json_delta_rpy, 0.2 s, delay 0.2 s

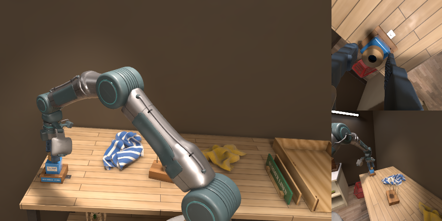R 441 547 110, 0 1 -100, -85 -53 0, 60. Base. Camera -590 187 853, 90 -6 -44, -2 -100 8

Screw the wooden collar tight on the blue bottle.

{"arm": {"position": {"x": 9.4, "y": -3.0, "z": -0.9}, "rotation": {"roll": -0.2, "pitch": -0.1, "yaw": 20.8}}}
